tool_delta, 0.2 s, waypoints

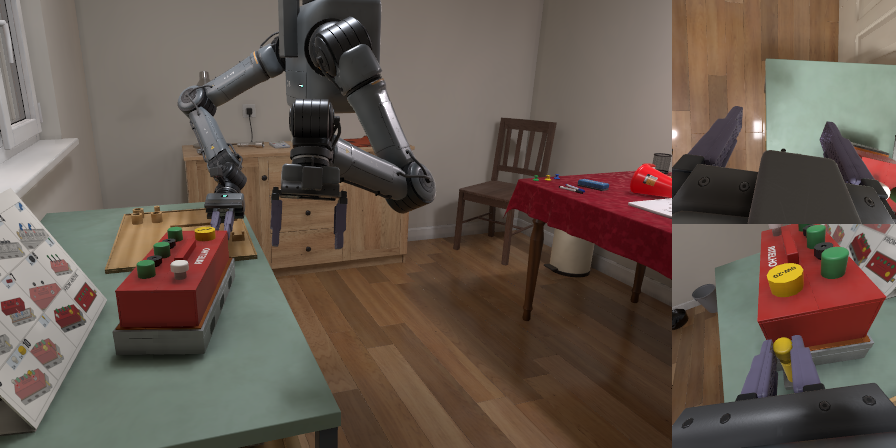R -282 405 1184, 3 46 -89, -100 1 -3, 20. L -45 284 795, -2 90 -44, -99 -9 -13, 94. Base. Camera 511, 0 31 95, 100 -1 0

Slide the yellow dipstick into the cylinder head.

R497500502500499500512 L500500500 B500500500
